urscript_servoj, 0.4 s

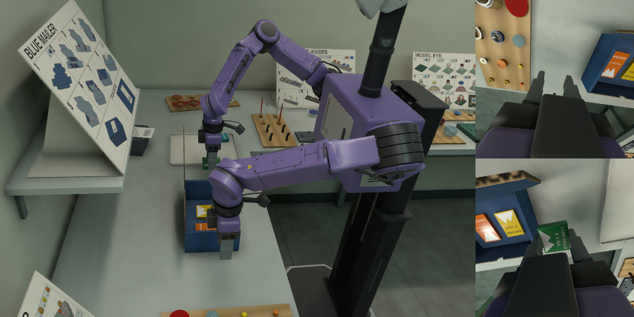R joints 124 21 48 98 -38 -73 79, 498 -91 939, 0 -1 -100, -3 -100 1, 53. L joints 143 43 21 102 -35 -73 46, 505 320 959, 0 0 -100, -1 -100 0, 41. Torso joints 736. Base. Camera 626 987 1661, -17 -82 -54, -99 15 8
servoj([2.1726, 0.3588, 0.8343, 1.7071, -0.6559, -1.2793, 1.3792]) # right
rq_move(111) # right
servoj([2.5023, 0.7428, 0.3658, 1.7751, -0.6045, -1.2695, 0.8045]) # left
rq_move(145) # left
set_torso([0.736])
set_base([0.000, 0.000, 0.0000])

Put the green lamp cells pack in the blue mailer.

servoj([2.0472, -0.0349, 0.9482, 1.3412, -0.5192, -1.3506, 1.4790]) # right
rq_move(133) # right
servoj([2.5037, 0.7437, 0.3659, 1.7750, -0.6027, -1.2715, 0.8040]) # left
set_base([0.000, 0.000, -0.0004])
